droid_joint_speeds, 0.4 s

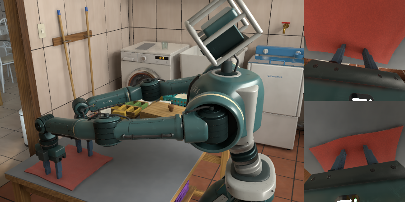R joints 83 -12 -93 25 -92 83 142, 596 21 21, 1 -1 -100, -97 25 -1, 50. L joints 86 14 -100 35 -83 80 -83, 637 197 17, 0 0 -100, -97 24 0, 50. Torso joints 348. Base. Camera -17 1074 693, 26 -90 -35, -96 -28 -1

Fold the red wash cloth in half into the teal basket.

[-0.02, -0.02, -0.01, -0.04, 0.00, -0.02, -0.02, 0.55, -0.01, -0.01, 0.00, -0.01, 0.00, -0.01, -0.01, 0.55, 0.000, 0.000, 0.000, 0.000]
